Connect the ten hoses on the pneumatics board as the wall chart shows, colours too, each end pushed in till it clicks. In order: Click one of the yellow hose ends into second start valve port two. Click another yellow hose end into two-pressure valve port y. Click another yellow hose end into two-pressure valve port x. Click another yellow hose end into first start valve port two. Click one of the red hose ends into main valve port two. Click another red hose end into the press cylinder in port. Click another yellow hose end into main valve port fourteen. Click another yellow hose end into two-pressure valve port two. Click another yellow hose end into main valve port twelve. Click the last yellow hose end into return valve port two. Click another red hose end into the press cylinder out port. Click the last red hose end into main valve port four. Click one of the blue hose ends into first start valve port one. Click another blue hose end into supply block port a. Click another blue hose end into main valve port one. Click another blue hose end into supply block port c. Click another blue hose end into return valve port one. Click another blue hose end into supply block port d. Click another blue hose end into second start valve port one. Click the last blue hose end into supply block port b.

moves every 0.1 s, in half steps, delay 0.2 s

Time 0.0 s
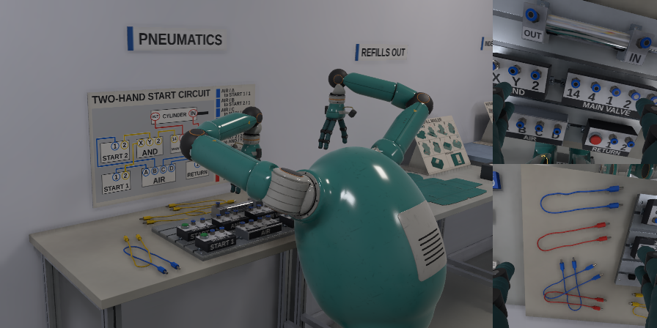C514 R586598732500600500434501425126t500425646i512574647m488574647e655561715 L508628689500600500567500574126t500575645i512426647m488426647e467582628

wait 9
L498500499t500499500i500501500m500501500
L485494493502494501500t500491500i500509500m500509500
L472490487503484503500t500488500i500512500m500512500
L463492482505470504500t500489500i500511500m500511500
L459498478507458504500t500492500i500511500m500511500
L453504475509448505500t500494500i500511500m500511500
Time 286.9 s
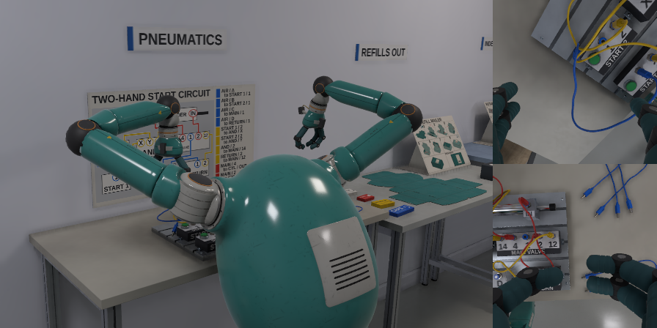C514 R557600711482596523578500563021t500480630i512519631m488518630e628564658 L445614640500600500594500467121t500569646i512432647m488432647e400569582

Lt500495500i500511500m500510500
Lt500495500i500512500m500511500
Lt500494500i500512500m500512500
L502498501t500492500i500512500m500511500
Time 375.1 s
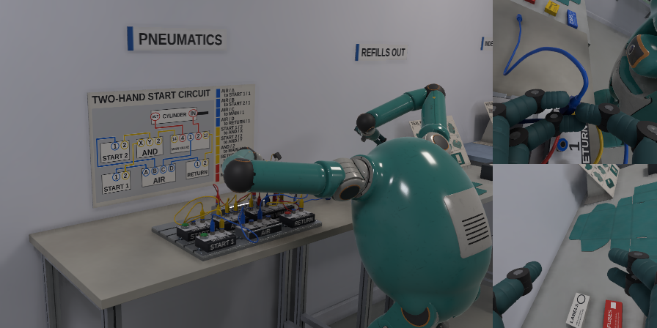C514 R636606800532542585580536453070t500456644i512543646m488543645e686557769 L549632691579553531555463425000t500509629i512487631m488503628e499596598

hold
hold
hold
hold
hold
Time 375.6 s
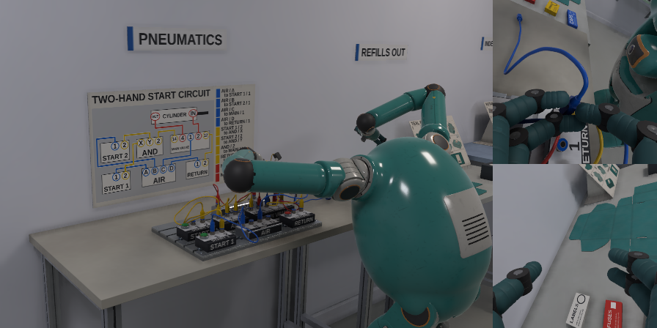C514 R636606800532542585580536453070t500456644i512543646m488543645e686557769 L549632691579553531555463425000t500509629i512487631m488503628e499596598

hold
hold
hold
hold
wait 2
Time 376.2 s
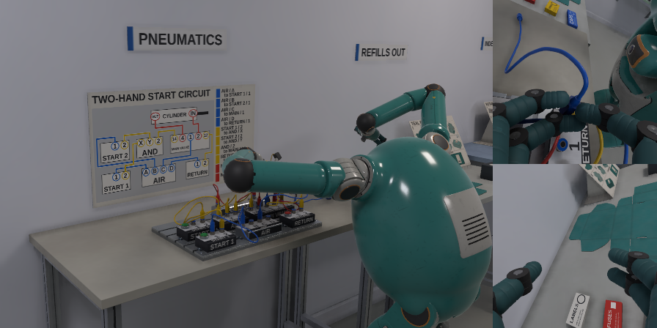C514 R636606800532542585580536453070t500456644i512543646m488543645e686557769 L549632691579553531555463425000t500509629i512487631m488503628e499596598

hold
L495504488501500498500
L492508475503502497500
L492514469
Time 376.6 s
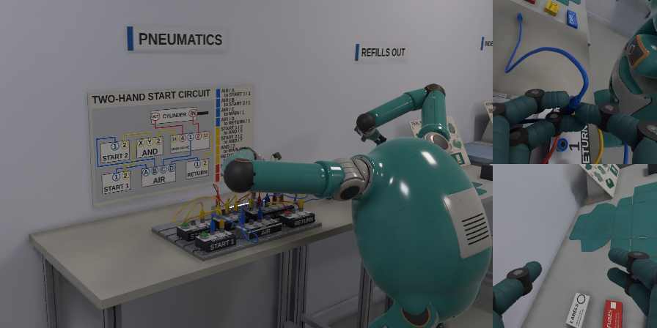C514 R636606800532542585580536453070t500456644i512543646m488543645e686557769 L549632691579553531554463425000t500509629i512487631m488503628e499596598

L492520472
L493522481
L496520489
L500518494
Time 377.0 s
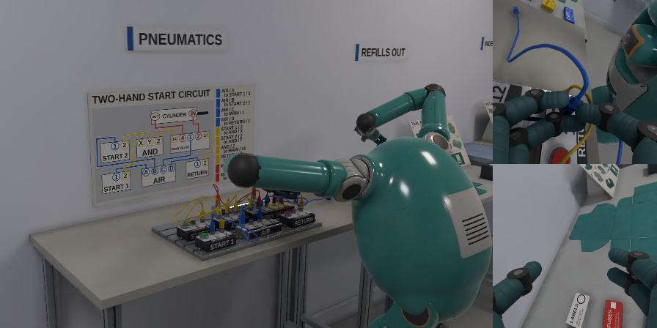C514 R636606800532542585580536453070t500456644i512543646m488543645e686557769 L547635685580551531553463424000t500509629i512487631m488503628e502591593

L500518497
L500516500
L499514502
L500512500
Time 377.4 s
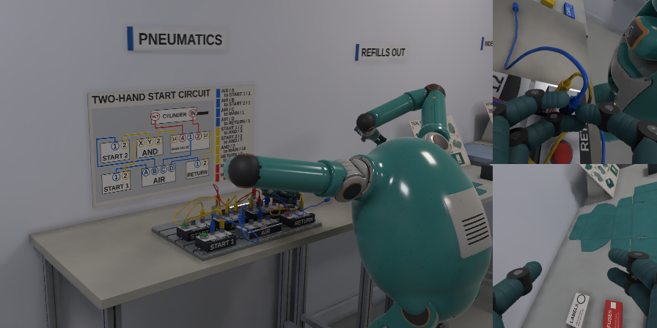C514 R636606800532542585580536453070t500456644i512543646m488543645e686557769 L547639684580551531553463424000t500509629i512487631m488503628e502592593

L500512500
L500512500
L500514500t500490494i500512495m500504498
Lt500488492i500513493m500505496
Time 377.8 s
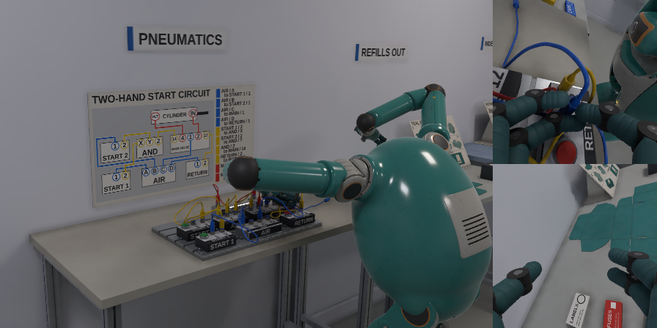C514 R636606800532542585580536453070t500456644i512543646m488543645e686557769 L547642684580551531553463424000t500509629i512487631m488503628e502593593

L498508499500500500500t500486491i500515493m500507495
Lt500485489i500516492m500508494
Lt500483487i500518490m500509492
Lt500482486i500519489m500510492
